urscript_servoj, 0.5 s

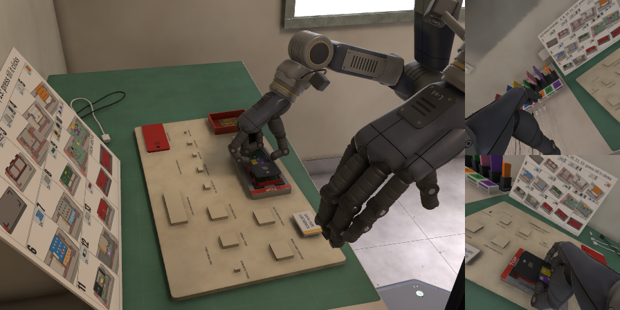R joints 34 2 -36 107 10 -71 6, 459 -145 838, -1 22 -98, 100 0 -1, 27, tips 16 19 107, 17 76 107, 6 44 64, -10 42 58, -22 41 52. L joints 25 40 -15 114 18 -115 2, 477 260 1049, 0 0 -100, -100 0 0, 96, tips 15 12 123, 21 -106 124, 4 -106 125, -13 -107 122, -28 -104 102. Torso joints 604. Base. Camera 720 571 1350, -23 -81 -54, -96 27 0
servoj([0.5948, 0.0273, -0.6240, 1.8712, 0.1814, -1.2400, 0.1096]) # right
rq_move(184) # right
set_thumb([0.016, 0.019, 0.107]) # right
set_index([0.017, 0.076, 0.107]) # right
set_middle([0.006, 0.044, 0.064]) # right
set_ring([-0.010, 0.042, 0.058]) # right
set_little([-0.022, 0.041, 0.052]) # right
servoj([0.4450, 0.7022, -0.2564, 1.9974, 0.3126, -2.0127, 0.0417]) # left
rq_move(0) # left
set_thumb([0.015, 0.012, 0.123]) # left
set_index([0.021, -0.106, 0.124]) # left
set_middle([0.004, -0.106, 0.125]) # left
set_ring([-0.013, -0.107, 0.122]) # left
set_little([-0.028, -0.104, 0.102]) # left
set_torso([0.604])
set_base([0.000, 0.000, 0.0000])

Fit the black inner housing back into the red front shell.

servoj([0.5862, 0.0265, -0.6288, 1.8665, 0.1487, -1.2338, 0.1124]) # right
rq_move(223) # right
set_thumb([0.016, 0.021, 0.106]) # right
set_index([0.017, 0.073, 0.106]) # right
set_ring([-0.011, 0.042, 0.058]) # right
set_little([-0.021, 0.041, 0.052]) # right
set_base([0.000, 0.000, 0.0002])
